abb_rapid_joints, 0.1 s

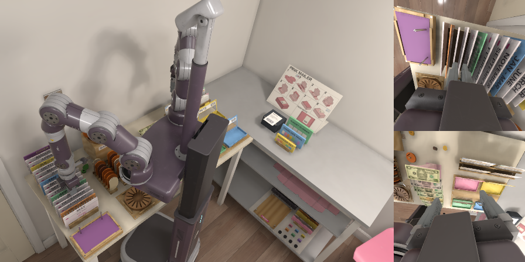R joints 58 4 17 126 0 33 -59, 208 -423 370, 0 1 -100, 1 -100 -1, 94. L joints 20 45 15 122 6 -3 45, 335 287 175, 0 1 -100, 95 -33 0, 11. Torso joints 885. Base. Camera -368 819 1434, 22 -67 -71, -89 -44 13
T_ROB_R: MoveAbsJ [58.2,3.8,17.1,126.2,0.5,33.1,-59.1], vmax, fine, tool0;
T_ROB_R: g_MoveTo 94.0;
T_ROB_L: MoveAbsJ [19.6,44.9,15.1,122.5,5.9,-2.6,45.5], vmax, fine, tool0;
T_ROB_L: g_MoveTo 11.2;
Set_torso [885.3];
Set_base [0.0,0.0,0.0];

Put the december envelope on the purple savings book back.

T_ROB_R: MoveAbsJ [58.3,3.7,17.0,126.3,0.5,33.2,-59.2], vmax, fine, tool0;
T_ROB_L: MoveAbsJ [19.4,47.7,15.8,120.5,1.2,-4.5,49.9], vmax, fine, tool0;
